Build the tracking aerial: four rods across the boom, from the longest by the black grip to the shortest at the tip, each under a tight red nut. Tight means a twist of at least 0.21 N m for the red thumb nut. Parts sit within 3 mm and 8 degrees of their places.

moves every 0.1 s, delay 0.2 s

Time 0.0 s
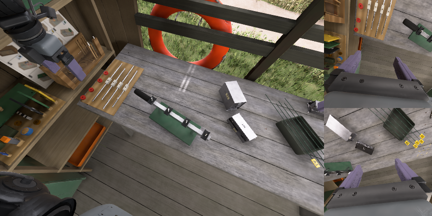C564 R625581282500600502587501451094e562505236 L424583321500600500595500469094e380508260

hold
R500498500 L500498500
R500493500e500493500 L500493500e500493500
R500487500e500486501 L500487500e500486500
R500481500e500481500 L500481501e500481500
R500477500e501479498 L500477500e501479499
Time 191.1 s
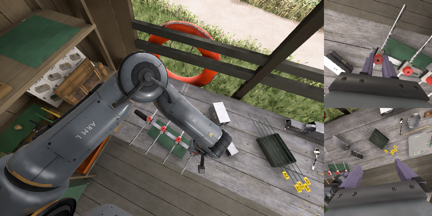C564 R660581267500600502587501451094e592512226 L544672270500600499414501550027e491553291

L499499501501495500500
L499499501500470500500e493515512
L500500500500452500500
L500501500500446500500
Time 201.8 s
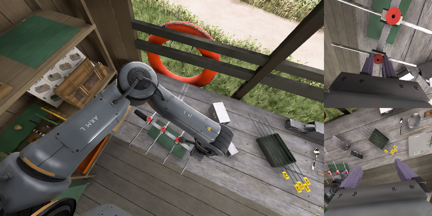C564 R660581267500600502587501451094e592512226 L544671270500600500558500582026e485568298

L500500501500555500500
L500500501500555500500e504490495
L500500501501554500500e502498498
L500500501501554500500e500499500
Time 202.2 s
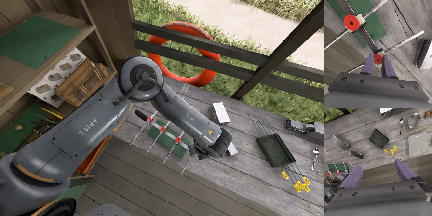C564 R660581267500600502587501451094e592512227 L544672270500600500600500501025e488559295

L500500501500555500500e500499500
L500500501500555500500e500501500
L500500501500555500500e500500500
L500500501500555500500e500500500
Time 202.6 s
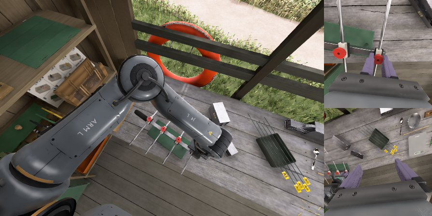C564 R660581267500600502587501451094e592512227 L544672270500600500568500426025e489559295

L500500501500555500500e500500500
L500500501500555500500e500500500
L500500501501555500500e500500500
L500500501501555500500e500500500
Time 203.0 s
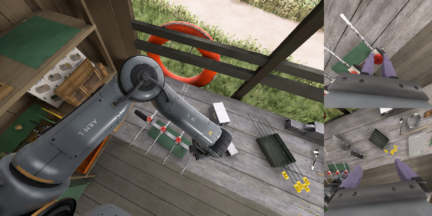C564 R660581267500600502587501451094e592512227 L544672270500600500501500400025e489559295

L500500501500554500500e500499500
L500499501500555500500e500499500
L500499501500555500500e500500500
L500499501500555500500e501497499
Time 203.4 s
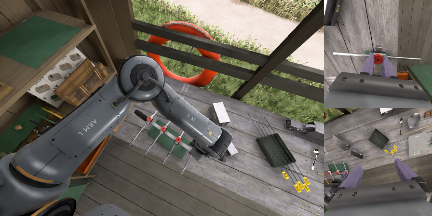C564 R660581267500600502587501451094e592513227 L544672270500600500426500432025e489559295

L500499501501555500500
L500499501501554500500
L500499501500555500500
L500499501500551500511e513476480
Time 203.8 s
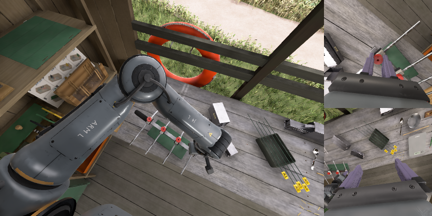C564 R660582267500600502587501451094e592513227 L544673270500600500402500520025e490556293

L500499502501531500500
L500499501501506500500
L500499501501478500500e494512510
L500500500500456500500
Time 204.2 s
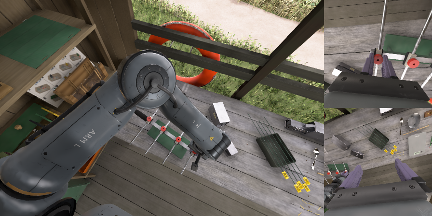C564 R660581267500600502587501451094e592512227 L544672270500600500421500561035e494548288

L499501500500447500500
L500500500500446500500
L500500500500445500500
L500500500500445500500
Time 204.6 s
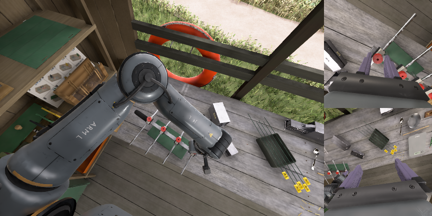C564 R660581267500600502587501451094e592512227 L544672271500600500400500492036e489557294

L500500499500446500500
L500500499500446500500
L500501500500446500500
L500501500500445500500e496513504
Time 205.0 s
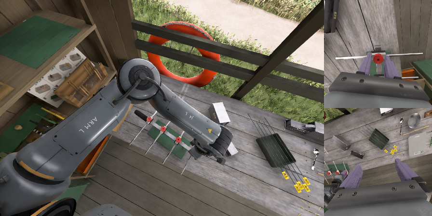C564 R660581267500600502587501451094e592512227 L544672270500600500439500421036e486565298

Re499498498 L500500500501445500500
L500499499500445500500
L500500500500445500500
L500501501500446500500e498512501
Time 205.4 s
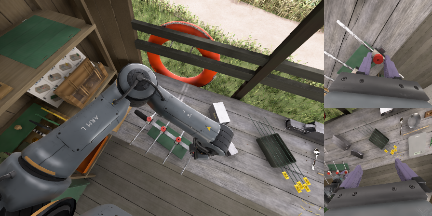C564 R660581267500600502587501451094e591512226 L544672270500600500518500402036e484572299

L500500500500446500500e500504500
L501500500500445500500e502499499
L500500500500445500500e500501500
L500500500500446500500e500501500
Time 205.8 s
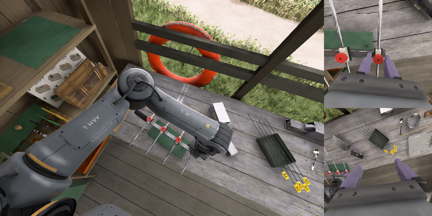C564 R660581267500600502587501451094e591512226 L544672271500600500585500448036e483575299

L500500500500446500500e500498500
L500500500500445500500e500499500
L500500499500445500500e500501500
L500500500500445500480e500501500
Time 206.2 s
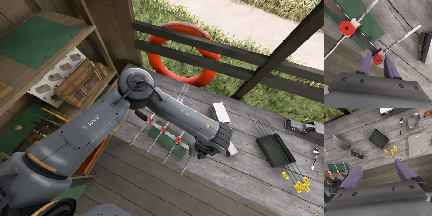C564 R660581267500600502587501451094e591512226 L544672271500600500596500528036e483575300

L500500500500446500500e500497500
L500500500500449500500
L500500500500468500500e500503500
hold
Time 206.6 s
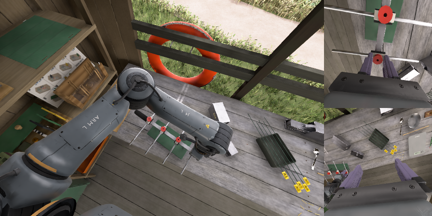C564 R660581267500600502587501451094e591512226 L544672270500600500546500589026e483575300

hold
hold
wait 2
L501500501500523500500
L500500501500545500500
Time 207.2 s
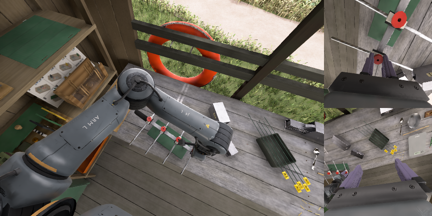C564 R660581267500600502587501451094e592512226 L544672270500600500537500593026e483575300

L500500501501553500500
L500500501501554500500e507481496
L500500501500555500500
L500500501500555500500
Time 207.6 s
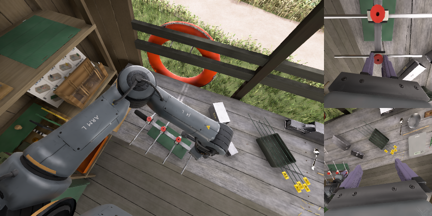C564 R660581267500600502587501451094e591512226 L544672270500600500585500552025e485569298

L500500501501554500500
L500500501501554500500e507481493
L500500501500554500500
L500500501500554500500e503489496
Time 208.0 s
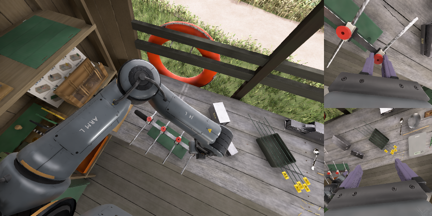C564 R660581267500600502587501451094e591512226 L544672270500600500596500473025e488561296

L500500501500554500500e500500500
L500500501501554500500e499499501
L500500501500554500500e500499500
L499500501500554500500e500499500
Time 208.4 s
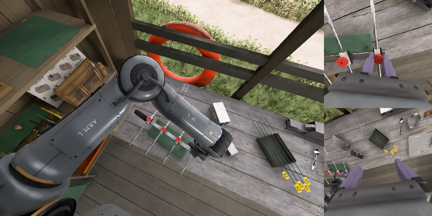C564 R660581267500600502587501451094e592512226 L544672270500600500545500411025e489559295

L499500501500555500500e500499500
L499500501500555500500e500500500
L499500501500555500500e499501501
L499500501500555500500e499501501
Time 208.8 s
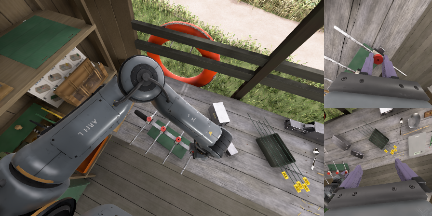C564 R660581267500600502587501451094e591512226 L544672270500600500476500403028e489559295

L500500501500555500500e500500500
L500500500500551500500e501498499
L500500500500532500500
L500500500500512500500
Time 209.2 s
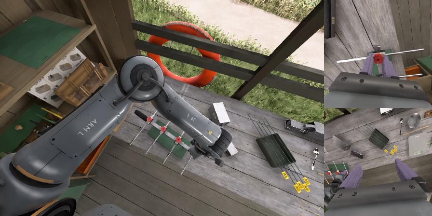C564 R660581267500600502587501451094e591512226 L544672271500600500408500460028e489559295

L500500500
hold
L500500500500502500500
L500500500500516500500
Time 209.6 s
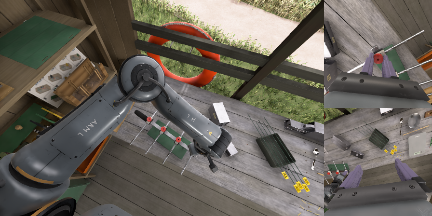C564 R660581267500600502587501451094e591512226 L544672271500600500402500479026e489559294

L500500500500529500500
L500500500500521500500
L500500500500508500500
hold
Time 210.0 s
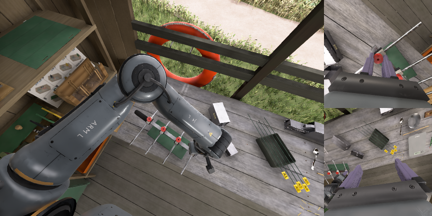C564 R660581267500600502587501451094e591512226 L544672271500600500400500501026e490556293

hold
L499500499500501500514
hold
hold
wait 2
